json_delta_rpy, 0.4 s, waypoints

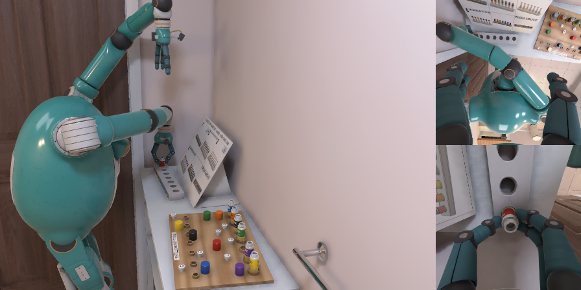R 378 246 56, -7 0 -100, -100 -3 7, 20, tips 0 -19 146, 12 19 147, -12 17 147. L 340 -4 528, 0 0 -100, 0 -100 0, 126, tips 0 75 145, 12 -74 147, -12 -74 147. Base. Camera 30 -1487 723, 32 89 -32, 94 -33 3

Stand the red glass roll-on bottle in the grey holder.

{"right": {"position": {"x": 0.3, "y": -3.1, "z": 21.9}, "grip": 0.27, "thumb": {"thumb_x": 0.0, "thumb_y": -6.8, "thumb_z": 0.0}, "index": {"index_x": 0.0, "index_y": 6.7, "index_z": 0.0}, "middle": {"middle_x": 0.0, "middle_y": 7.8, "middle_z": 0.0}}, "left": {"position": {"x": -0.2, "y": 0.1, "z": 0.3}}, "base": {"forward": -0.2, "left": -0.2, "turn_left": 0.0}}
